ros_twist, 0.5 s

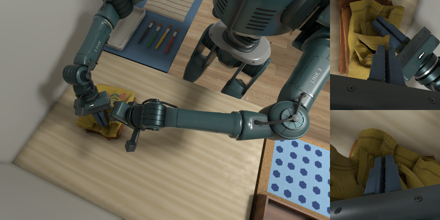R 641 -156 69, 22 41 -89, 88 -47 1, 4. L 603 -105 149, 30 -66 -69, 29 -63 73, 3. Base. Camera 631 146 684, -29 -25 -93, -68 74 1

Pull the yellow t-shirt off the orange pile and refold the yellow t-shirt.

right_twist: {linear: {x: 0.000, y: -0.001, z: 0.023}, angular: {x: 0.00, y: 0.00, z: 0.00}}
right_gripper: {position: 0.001}
left_twist: {linear: {x: 0.000, y: 0.000, z: 0.000}, angular: {x: 0.00, y: 0.00, z: 0.00}}
left_gripper: {position: 0.000}
cmd_vel: {linear: {x: 0.000, y: 0.000}, angular: {z: 0.000}}
